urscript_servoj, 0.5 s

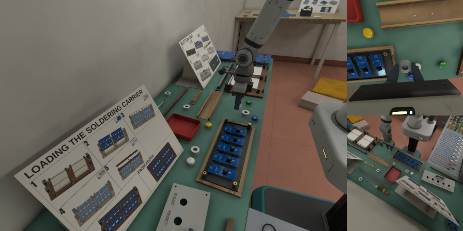R joints 18 30 129 -2 20 -10, 439 -128 880, 0 -1 -100, -11 -99 1, 33. Torso joints 539. Base. Camera 451 613 1370, 30 -73 -61, -94 -33 -6
servoj([0.3197, 0.5244, 2.2571, -0.0265, 0.3547, -0.1798])
rq_move(179)
set_torso([0.539])
set_base([0.000, 0.000, 0.0000])

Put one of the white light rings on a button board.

servoj([0.0748, 0.5044, 2.3616, -0.0127, 0.2731, 0.0526])
rq_move(195)
set_base([0.000, 0.000, -0.0001])
